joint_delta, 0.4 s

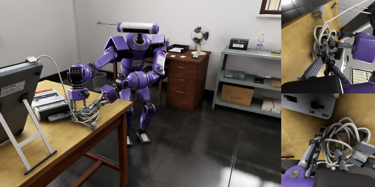R joints 89 64 -8 51 49 -97 150, 762 -519 793, 21 -4 -98, -34 93 -11, 44. L joints 109 5 -55 54 -126 29 -86, 714 -445 817, 40 -82 -40, 18 -36 91, 0. Torso joints 234. Camera 1815 -473 1376, -88 26 -40, 28 96 1

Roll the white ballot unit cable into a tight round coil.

R496499504499501505505499 L509469489429545484451500
